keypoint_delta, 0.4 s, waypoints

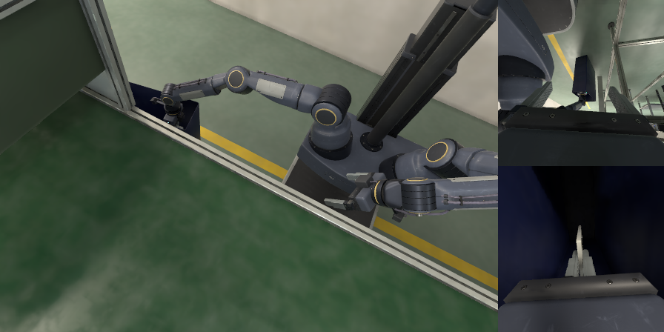R -214 1127 845, 0 100 0, 27 0 96, 6. L 361 740 373, -45 79 42, -68 0 -73, 110. Camera 1503, 10 86 50, 99 -12 0

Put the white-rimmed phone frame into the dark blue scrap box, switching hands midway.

R500537500502499506499499495 L500536500
